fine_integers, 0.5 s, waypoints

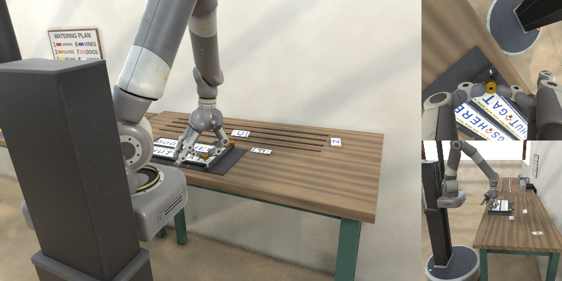R 430 17 909, -10 8 -99, -75 65 12, 19, tips 0 -24 158, 30 105 172, 0 19 160, -30 95 176. Base. Camera -440 -504 1382, 80 46 -38, 47 -88 -6
42970,1664,90882,12835,-28009,-1713,1941,0,-2368,15827,3034,10488,17231,0,1903,15994,-3034,9479,17637,0,0,0

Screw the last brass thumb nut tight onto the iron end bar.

42290,920,90845,12873,-28097,-1303,534,0,-501,14730,3034,10832,16998,0,-878,14275,-3034,9467,17646,-36,0,11
